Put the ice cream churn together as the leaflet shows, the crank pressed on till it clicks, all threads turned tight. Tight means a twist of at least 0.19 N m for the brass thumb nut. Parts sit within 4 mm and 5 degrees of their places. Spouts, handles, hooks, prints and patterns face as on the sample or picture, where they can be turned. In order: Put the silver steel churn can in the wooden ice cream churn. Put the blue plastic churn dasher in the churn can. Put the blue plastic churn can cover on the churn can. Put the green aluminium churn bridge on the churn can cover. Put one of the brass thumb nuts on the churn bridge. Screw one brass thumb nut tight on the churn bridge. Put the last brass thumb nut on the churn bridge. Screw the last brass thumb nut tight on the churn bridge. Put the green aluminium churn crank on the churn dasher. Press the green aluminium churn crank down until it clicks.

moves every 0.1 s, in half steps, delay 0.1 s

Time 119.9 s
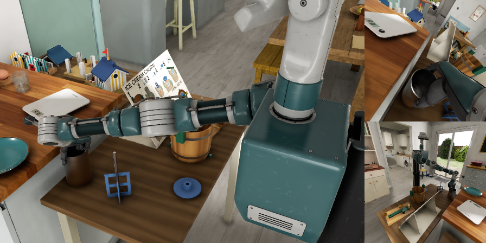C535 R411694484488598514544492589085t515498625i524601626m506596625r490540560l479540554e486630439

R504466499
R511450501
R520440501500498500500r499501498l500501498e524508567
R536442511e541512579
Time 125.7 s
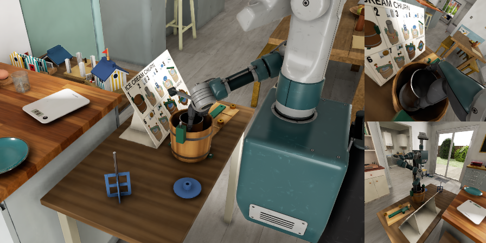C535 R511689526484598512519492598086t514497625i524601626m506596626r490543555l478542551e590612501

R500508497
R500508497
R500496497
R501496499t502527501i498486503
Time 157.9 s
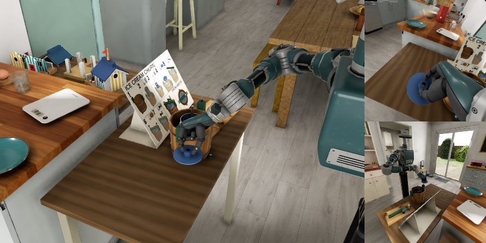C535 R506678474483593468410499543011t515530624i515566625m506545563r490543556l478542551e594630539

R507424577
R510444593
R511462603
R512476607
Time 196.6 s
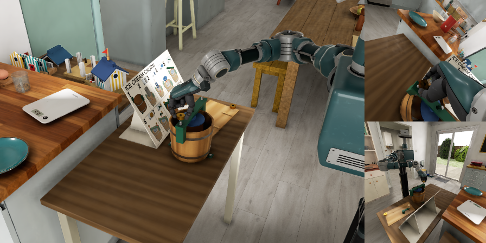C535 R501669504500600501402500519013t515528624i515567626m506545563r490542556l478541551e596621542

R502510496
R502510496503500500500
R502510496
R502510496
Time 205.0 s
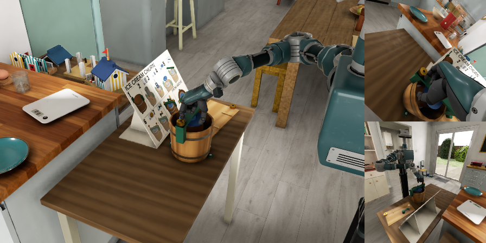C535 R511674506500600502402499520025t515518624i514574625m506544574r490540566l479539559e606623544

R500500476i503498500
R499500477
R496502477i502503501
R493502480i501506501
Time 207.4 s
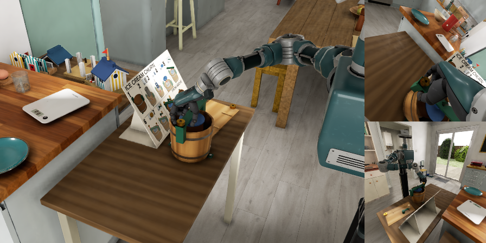C535 R503674503500600502402499519028t515518624i515578625m506544574r490540566l479539559e598624542

R509498513i499494500
R513500512
R514500506i500493499
R514500501
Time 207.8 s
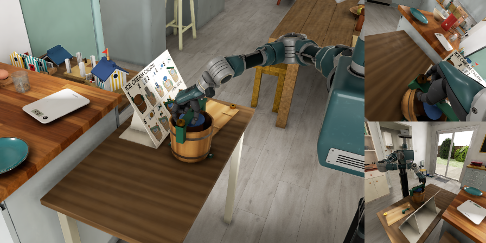C535 R505674506499600502402499519028t515518624i514578626m506544574r490540566l479539559e601623543

R514500501i501492499
R516500497i501491499
R516500494
R515500492i501493499
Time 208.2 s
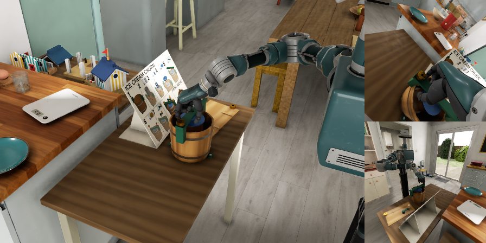C535 R507674507499600502402499520027t515518624i514576625m506544574r490540566l479539559e603623543

R515500490
R515500487i502492500
R514500485
R514500482i503489499
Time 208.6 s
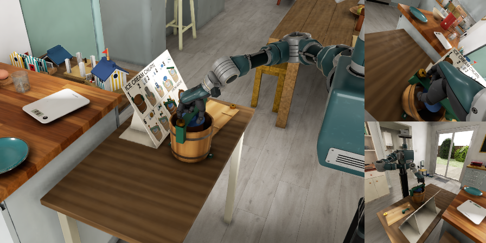C535 R509674507499600502402499520028t515518624i513580626m506544574r490540566l479539559e605623544

R514500480i503486499
R511500477
R510500472i504482498
R503498497500498500500i505480498
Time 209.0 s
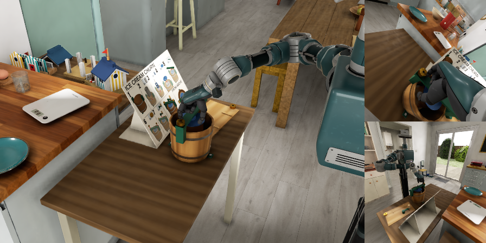C535 R510674506499600503402499521030t515518624i513583626m506544574r490540566l479539559e605623544

R503500497i505478497
Ri505478497
hold
Ri499505501
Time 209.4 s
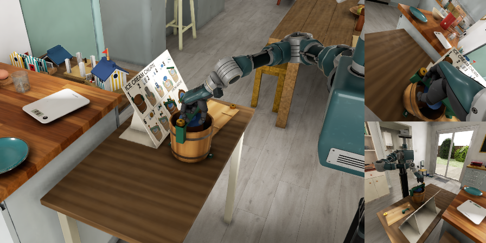C535 R511674506499600503402499520019t515518624i518562623m506544574r490540566l479539559e606623544

Ri498512503
R504500502499498499500i498513502
R511500506i497514502
R508500515i497514501
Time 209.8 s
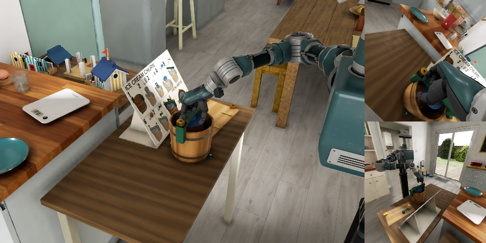C535 R511674506500600502402499519022t515519624i517568624m506544574r490540566l479539559e606623544

R489500518
R468498515i500500501
R454496503i501497500
R454498487
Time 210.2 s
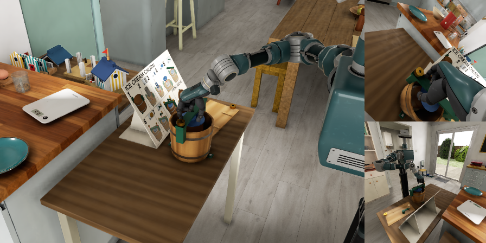C535 R506674510500600502402500519027t515518624i515577626m506544574r490540566l479539559e604623543

R462500469
R475502463
R489502475
hold
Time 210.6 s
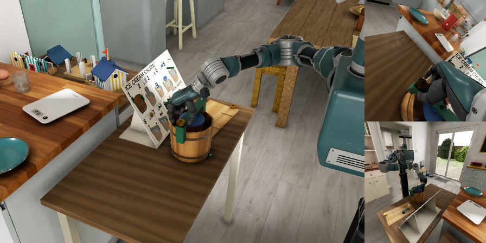C535 R500674504500600502402500519026t515518624i515576625m506544574r490540566l479539559e596625541

hold
hold
R502498496
R500498494t500502500i500497500
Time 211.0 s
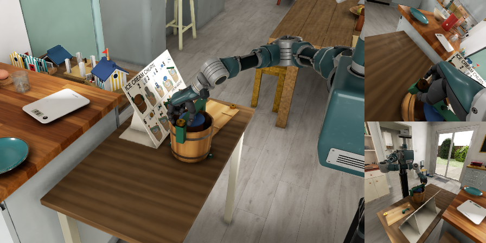C535 R501674505500600502402500519026t515518624i515576625m506544574r490540566l479539559e597625541

R501498492t500507499i500494499
Rt499500500i499500500
Rt500505499i500495499
R502500496t500499500i500501500
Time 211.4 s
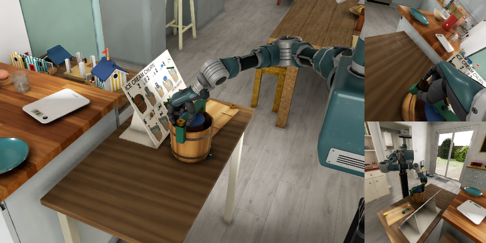C535 R501674504500600502402500519020t515523624i515571625m506544574r490540566l479539559e596625541

Rt500503500i500497500
Rt500503501i500498501
hold
Rt500504500i500496500
Rt500505500i500495500
Rt500501500i500497500
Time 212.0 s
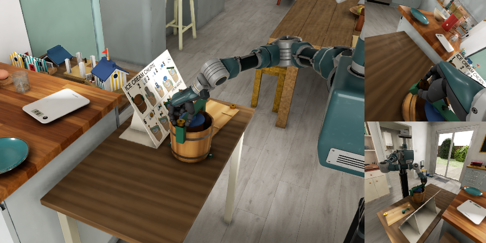C535 R501674504500600502402500519015t515526625i515568626m506544574r490540566l479539559e596625541

Rt500509498i501491498m500500499
Rt502522493i503479493m500500497r500500497l500501498
Rt503534486i505468486l501500497
R501498499t504535485i506467485m500500497r500500497l501501497
Rt502531487i504470487m500500497r500500497l501501498
Rt503533486i505467486m500500497r500500497l500500498
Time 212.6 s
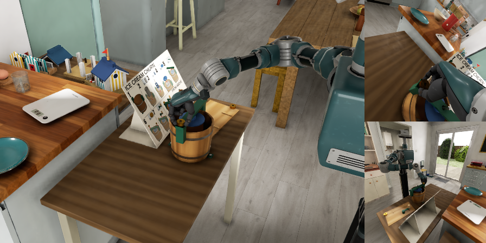C535 R501674503500600502402500519010t516529624i516566625m506544570r490540562l479540556e596625541

R501496499500510500500t504537483i506464483m500500497r500500497l500500498
R500498500500526500500m500500497r500500497l500500498
R500498500500538500500m500500497l500501498e482504495
R500498500500542500500m500500497r500501498l500501498
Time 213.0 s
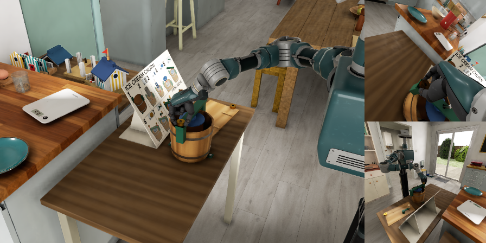C535 R500674503500600501404500530010t514529624i516565625m507544566r490540559l479540553e594626540

R501498501501542501500
R501498501503542500500t509537483m500501498r499501499l500501498
R503498503501542499500
R503498503501542499500t513537483r500501499
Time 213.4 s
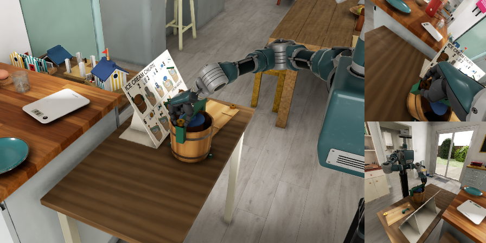C535 R500674503499600501416499554010t508530624i517564625m507545563r490541557l478542551e588628538

R504498504501542499500t516538482i505466483
R504498504501544499500
R504496502500544500500e467506484
R503498500501542499500t519538482i505467483r499501499
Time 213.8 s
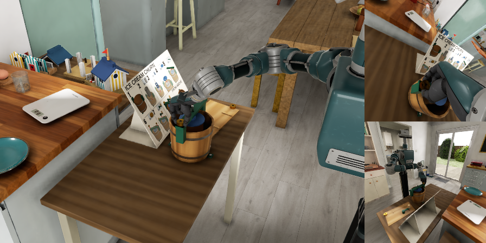C535 R500674503500600501432499573010t506530623i517564625m507545563r490542556l478542551e584630535

R503498500501542499500
R506496500501542499500
R506498500501544499500t523538481i504468484
R506498500501544499500t525538482
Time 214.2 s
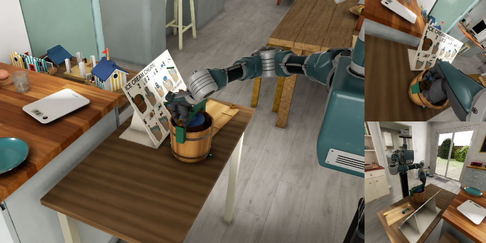C535 R500674503500600501457499590008t503530623i518562624m507545563r490543556l478542550e576633530

R507496499501544499500t527538481e466498480
R506498498499544499500e466486482
R507498499500534497500
hold
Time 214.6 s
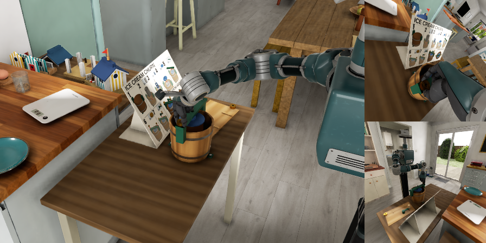C535 R500674503499600501483499599006t500532622i520561624m507545563r490543556l478542550e571632527

R509496498500508497500
hold
hold
Rt529529488i500477490m500500499
Rt526521494i498485494
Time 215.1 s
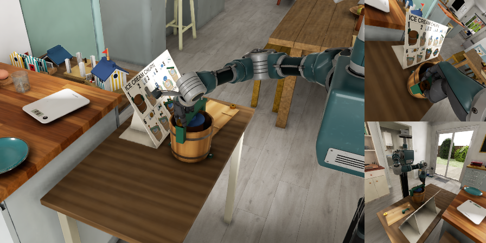C535 R500674503500600501486499599006t500532622i520561624m507545563r490543556l478542550e570632527

Rt524515497i498490497
Rt515513498i499493498
R507498496t508506500i499496499
Rt498500499i499499499
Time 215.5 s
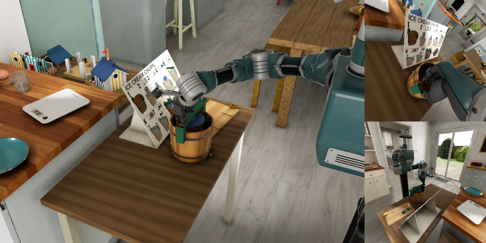C535 R500674504500600501486499599009t501530622i518563625m507545562r490543556l478542550e570632527

Rt499499500i499500500
R507498496t500499500i499501500
Rt501498500i500501500
Rt501496500i500503500
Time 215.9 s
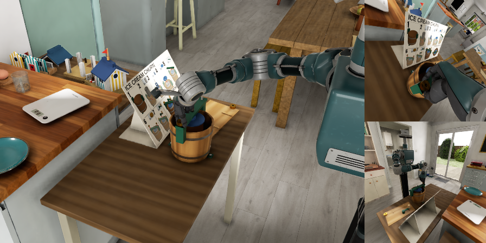C535 R500674503500600501487499599011t499529622i518564625m507545562r490543556l478542550e570632527

Rt507489501i498511500m500499505r500498504l500498504
Rt511491502i497513500m500499508r500499504l500499503
Rt511495502i497509500m500499509r500498507l501498505
Rt508500501i499501500m500500506l501499503
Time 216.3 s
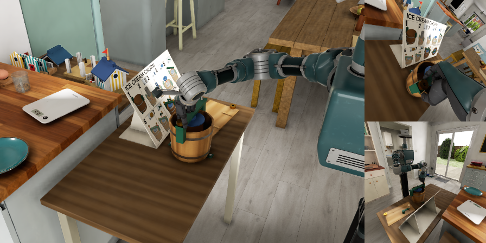C535 R501674504501600501488499599024t506520623i517575625m507544567r490541559l478540553e570632527

Ri499496500m500500504r500500504
Rt503501500r500500502l500500502
Rr500500502
Rr500500502l500500502
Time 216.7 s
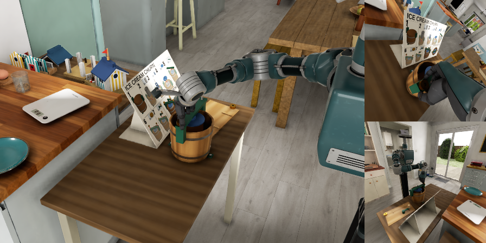C535 R501674503501600501488499599024t514520624i515574625m507543574r490540564l478539557e570632526

hold
R500492497l501500501e498490504
R500482497l501500501e497482505
R500460497e494458511
R503440497t500499500i500501500e491434514
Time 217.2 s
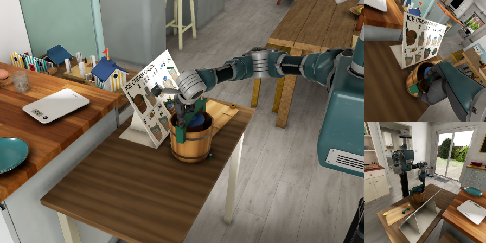C535 R500670503501600501488499599024t515520624i515574625m507543574r490541566l479539559e569628527

R501416499e491410516
R503400500e495400515
R516412521500502500500e514394522
R535440549
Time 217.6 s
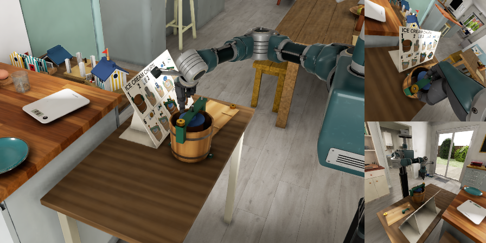C535 R501654504500600501488499599025t515519624i515575625m507543574r490541566l479539559e567614530

R554482575500502500500
R560514586
R559538587500502500500
R555544583
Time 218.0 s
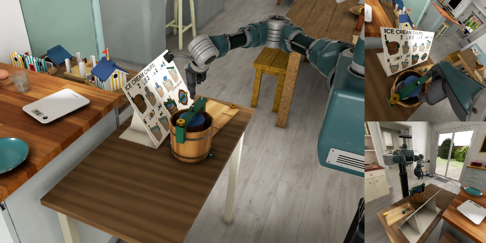C535 R512653522500600501489499599025t515519624i515575625m507543574r490541566l479539559e585607540

R555548580
R555548580
R556550581e578464519
R556550581500502500500
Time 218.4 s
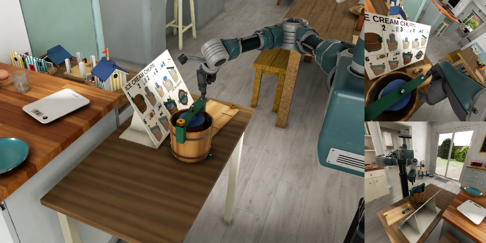C535 R523664539500600501489499599025t515519624i515575625m507543574r490541566l479539559e602608545

R556546584
R557550583
R556548584
R556548581
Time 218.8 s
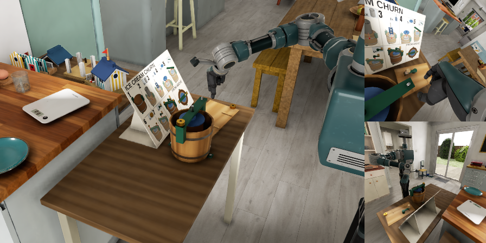C535 R534674557500600500490500600025t515519624i515575625m507543574r490541566l479539559e617607546

R556548581501502501500
R556548581
R556548581
R556548581
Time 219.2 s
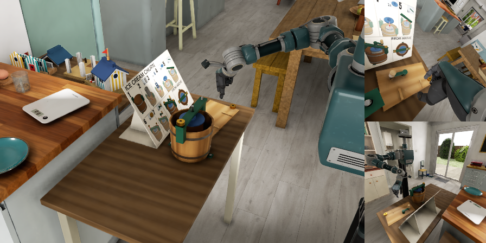C535 R544683572500600501491499600025t515519624i515575625m507543574r490541566l479539559e625609546

R556548581
R556548581
R553552578501502501500e507506499
R551556575e496506501
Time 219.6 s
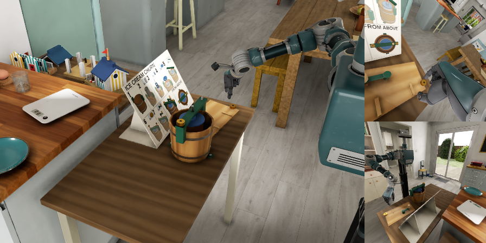C535 R555694589500600500491500600025t515519624i515575625m507543574r490541566l479539559e631611545

R541556565
R535554549501502499500
R522544528
R511532512
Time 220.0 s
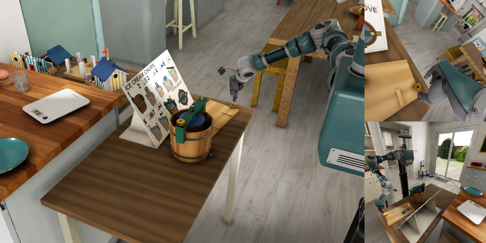C535 R563705602500600501493499600025t515519624i515575625m507543574r490541566l479539559e630613545

R503518500
hold
hold
hold
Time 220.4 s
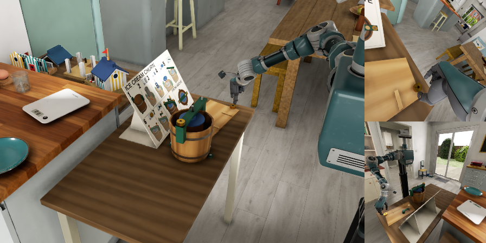C535 R564709603500600501493499600025t515519624i515575625m507543574r490541566l479539559e628614545

R501504499
R503512497
R502522496
R502528496
R500532494
